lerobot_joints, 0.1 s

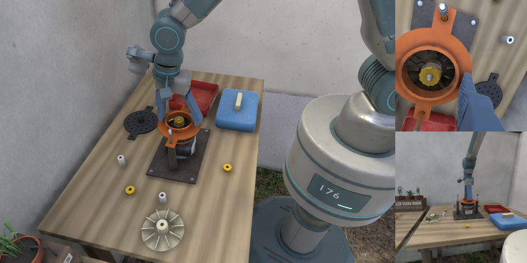R joints 63 28 106 -2 37 100, 281 -499 143, 5 -13 -99, 32 -94 14, 90. Torso joints 163. Base. Camera 711 -124 620, -61 -38 -69, -52 85 0
{"j1.pos": 62.8, "j2.pos": 28.4, "j3.pos": 106.5, "j4.pos": -1.8, "j5.pos": 37.1, "j6.pos": 99.9, "grip.pos": 100, "t1.pos": 162.8, "forward.pos": 0.0, "left.pos": 0.0, "turn_left.pos": 0.0}

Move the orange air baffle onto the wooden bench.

{"j1.pos": 62.8, "j2.pos": 29.2, "j3.pos": 107.0, "j4.pos": -1.9, "j5.pos": 35.7, "j6.pos": 100.0, "grip.pos": 100, "t1.pos": 162.9, "forward.pos": -0.1, "left.pos": -0.1, "turn_left.pos": 0.0}
